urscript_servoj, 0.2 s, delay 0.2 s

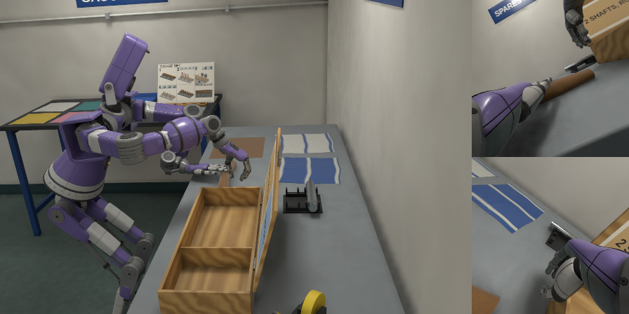R joints 127 46 -91 87 -108 70 -135, 635 -214 964, -9 0 -100, 100 0 -9, 22, tips 15 28 124, 21 65 125, 4 65 126, -13 66 122. L joints 112 16 -120 120 1 -97 127, 501 -31 835, 53 -13 -84, -85 -8 -52, 30, tips 55 -104 75, 27 -144 97, 4 -154 102, -18 -146 96. Torso joints 362. Base. Camera 832 -1696 1628, -12 92 -37, 99 11 -6
servoj([2.2197, 0.8022, -1.5900, 1.5206, -1.8800, 1.2197, -2.3613]) # right
rq_move(197) # right
set_thumb([0.015, 0.028, 0.124]) # right
set_index([0.021, 0.065, 0.125]) # right
set_middle([0.004, 0.065, 0.126]) # right
set_ring([-0.013, 0.066, 0.122]) # right
servoj([1.9626, 0.2750, -2.0909, 2.0889, 0.0244, -1.7003, 2.2160]) # left
rq_move(176) # left
set_thumb([0.055, -0.104, 0.075]) # left
set_index([0.027, -0.144, 0.097]) # left
set_middle([0.004, -0.154, 0.102]) # left
set_ring([-0.018, -0.146, 0.096]) # left
set_torso([0.362])
set_base([0.000, 0.000, 0.0000])

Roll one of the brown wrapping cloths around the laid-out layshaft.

servoj([2.2204, 0.8009, -1.5895, 1.5174, -1.8787, 1.2203, -2.3634]) # right
set_thumb([0.015, 0.027, 0.124]) # right
set_ring([-0.013, 0.066, 0.121]) # right
servoj([1.9792, 0.2797, -2.0878, 2.0018, 0.0481, -1.5904, 2.2171]) # left
rq_move(180) # left
set_middle([0.004, -0.154, 0.101]) # left
set_ring([-0.018, -0.140, 0.102]) # left
